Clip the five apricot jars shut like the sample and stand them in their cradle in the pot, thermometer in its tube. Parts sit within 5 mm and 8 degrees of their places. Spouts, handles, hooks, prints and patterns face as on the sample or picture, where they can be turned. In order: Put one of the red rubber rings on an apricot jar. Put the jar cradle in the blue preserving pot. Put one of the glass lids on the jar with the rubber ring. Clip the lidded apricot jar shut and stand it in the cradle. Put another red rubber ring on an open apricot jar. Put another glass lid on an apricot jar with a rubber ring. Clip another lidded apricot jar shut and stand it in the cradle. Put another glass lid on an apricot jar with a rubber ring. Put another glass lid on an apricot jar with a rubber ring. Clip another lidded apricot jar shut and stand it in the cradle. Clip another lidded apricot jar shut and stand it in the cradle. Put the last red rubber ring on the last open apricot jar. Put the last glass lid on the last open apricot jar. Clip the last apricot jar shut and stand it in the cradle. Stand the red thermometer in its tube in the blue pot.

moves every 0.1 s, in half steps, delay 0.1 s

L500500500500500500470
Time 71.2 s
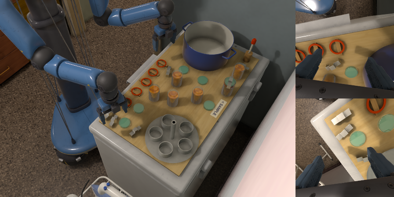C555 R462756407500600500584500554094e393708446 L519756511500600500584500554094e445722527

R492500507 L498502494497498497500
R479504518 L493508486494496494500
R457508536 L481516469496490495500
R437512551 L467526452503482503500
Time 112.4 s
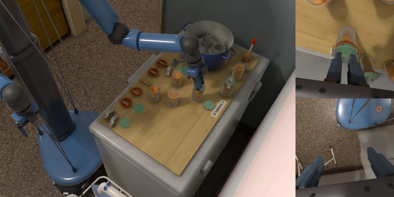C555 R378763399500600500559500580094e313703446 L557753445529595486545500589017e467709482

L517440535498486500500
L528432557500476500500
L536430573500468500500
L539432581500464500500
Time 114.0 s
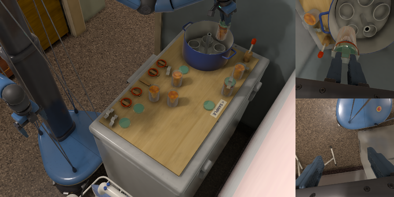C555 R378763399500600500559500580094e313702446 L591720515527595517445500584017e497684501

L519552545502480498500
L511536526502488500500
L506516510500494500500
L500502500
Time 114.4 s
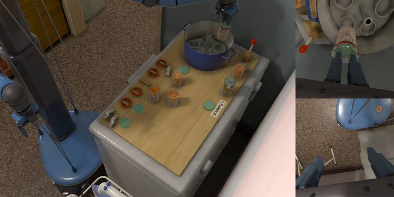C555 R378763399500600500559500580094e313703446 L595730524524595522434499575017e501678505

hold
hold
hold
hold
R500504500 L500502500
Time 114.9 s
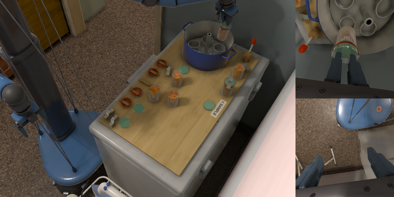C555 R378763399500600500559500580094e313703446 L595730524524595521434500575017e501677505

R498518500e500518500 L500514500e500518500
R498534500e500536500 L498530500e498538500
R498544500e500544500 L498544500e498546500
R500546500e500542500 L500544500e500544500
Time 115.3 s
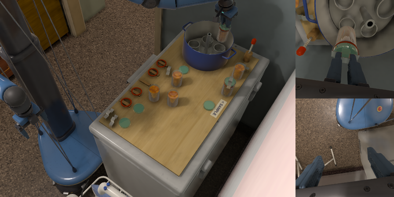C555 R378768399500600500559500580094e313706446 L595734524524595521434500575017e501681505

R500544500e500542500 L500540500e500542500
R500532500e500540500 L500530500e500542500
R498516500e500524500 L498512500e500524500
hold
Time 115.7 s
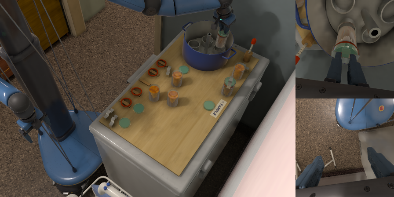C555 R378777399500600500559500580094e313716446 L595744524524595521434500575017e501690505

hold
hold
hold
L500512498
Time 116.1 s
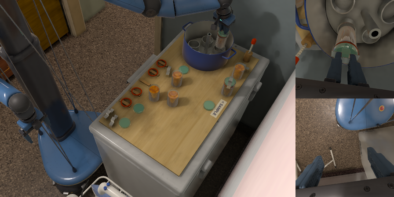C555 R378777399500600500559500580094e313716446 L595744524524595521434500575017e501691505

L502524500
L500532500502502498500
L500532500
L498532500500500500500
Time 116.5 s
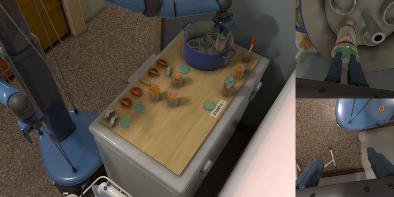C555 R378777399500600500559500580094e313716446 L595749524525594522434500575017e501691505

L500526500
L498522500
L498516500
L500508500
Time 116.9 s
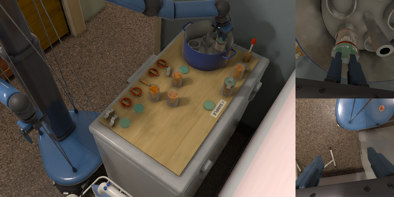C555 R378777399500600500559500580094e313716446 L595756524525594522434500575017e501690505

L500500500
hold
hold
L500500500500500500517
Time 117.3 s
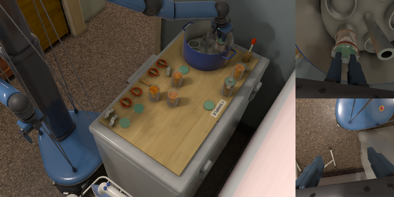C555 R378777399500600500559500580094e313716446 L595757524525594522434500575017e502690505

hold
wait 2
L498500500
hold
hold
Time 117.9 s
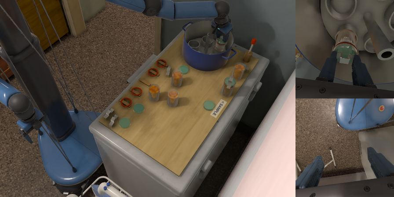C555 R378777399500600500559500580094e313716446 L595757524525594522434500575034e502690505

R500498500 L500498500
R500490500e500490500 L500488500e502486500
R500474500e500474500 L500472500e502470500
R500460500e500462500 L500458500e502460500
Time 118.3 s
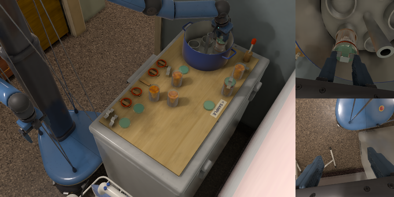C555 R378776399500600500559500580094e313716446 L595755524525594522434500575034e502689505

R500452500e500460500 L498452500e500460500
R500452500e500458500 L498452500e500460500
R500460500e500458500 L500460500e502456500
R500474500e500466500 L500476500e502462500
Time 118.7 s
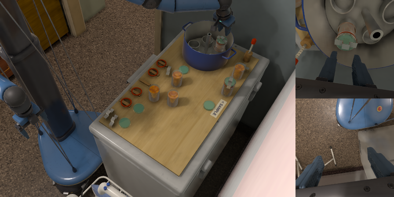C555 R378765399500600500559500580094e313707446 L595745524525594522434500575034e501681505

hold
hold
hold
hold
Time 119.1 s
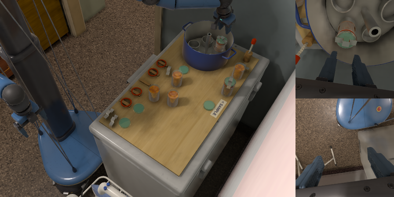C555 R378763399500600500559500580094e313702446 L595743524525594522434500575034e502676505

hold
L482494493498508502530
L464490485496516504500
L445492476496524506500
L429492470496530506500
